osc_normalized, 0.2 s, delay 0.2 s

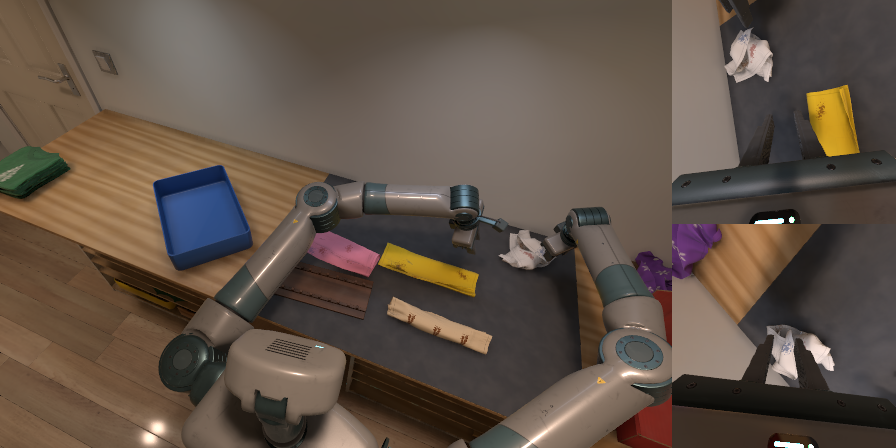R 850 -397 1001, 45 -9 -89, -64 66 -39, 35. L 743 -175 1022, 42 -27 -87, -91 -10 -41, 35. Base. Camera -41 -122 1820, 60 30 -74, 49 -87 3

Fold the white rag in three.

[0.000, 0.000, 0.000, 0.000, 0.000, 0.000, 0.46, -0.002, -0.001, 0.003, 0.000, 0.000, 0.000, 0.46, 0.000, 0.000, 0.000]
